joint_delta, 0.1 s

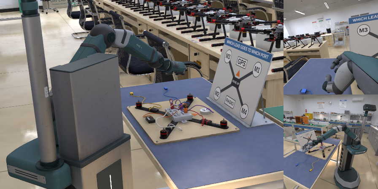R joints 94 43 80 -3 62, 36 -778 115, 49 -59 -65, -76 -65 3, 12, tips 17 27 106, 18 66 108, 6 44 74. Torso joints 530. Base. Camera -1088 1084 705, 55 -78 -30, -82 -57 -6

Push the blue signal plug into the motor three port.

R480544461495496499t500500500i500499500m500501500 B500500500
